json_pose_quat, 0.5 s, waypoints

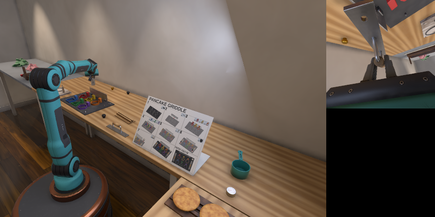R 634 423 179, 42 62 -66, -83 56 0, 19. Base. Camera -375 -1085 695, 74 52 -43, 58 -81 3
{"arm": {"position": [0.634, 0.423, 0.179], "rotation": [0.364, -0.426, 0.805, 0.195], "gripper": 0.019}, "base": [0.000, 0.000, 0.000]}

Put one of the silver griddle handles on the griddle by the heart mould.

{"arm": {"position": [0.587, 0.453, 0.183], "rotation": [0.398, -0.248, 0.876, 0.114], "gripper": 0.000}}
